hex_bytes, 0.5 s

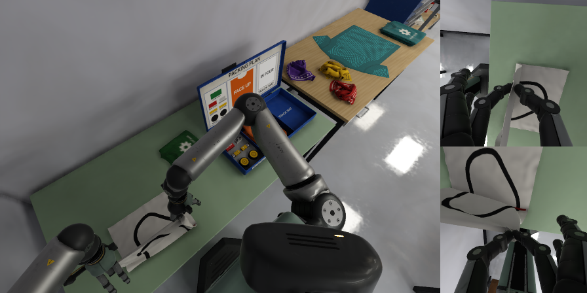R -131 821 184, -5 99 -15, 62 14 77, 0, tips 0 -9 145, 23 78 145, 0 3 148, -23 77 145. L -361 819 6, -6 98 -18, -66 10 74, 0, tips 0 10 146, 23 -78 145, 0 -7 148, -23 -77 145. Base. Camera 1053, 2 85 52, 100 -3 0

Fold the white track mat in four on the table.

5847807A085B63B820FFF80080080080080080080080080080080080081557D7BC9D77DC837FFF800800800800800800800800800800800800800800800
